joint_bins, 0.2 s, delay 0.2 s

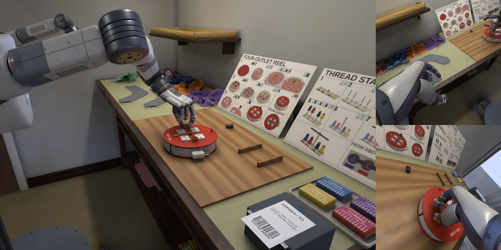R joints 111 31 -126 100 65 -88 126, 603 -243 870, 8 -12 -99, 56 -81 15, 12, tips 13 33 124, 24 59 125, 5 61 125, -10 40 62, -21 39 56. L joints 67 96 -47 116 114 -68 16, 422 359 1030, -10 -36 -93, -97 23 2, 27, tips 15 -14 124, 21 -77 125, 6 -34 76, -9 -32 67, -20 -34 61. Torso joints 588. Base. Camera 162 -967 1225, 49 78 -39, 85 -53 0

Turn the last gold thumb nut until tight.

117 112 134 84 159 101 158 0 129 127 128 128 130 129 128 127 128 128 128 127 128 128 127 128 128 128 128 128 127 128 71 128 128 128 128 128 128 128 128 128 128 128 128 128 128 128 127 128 128 128
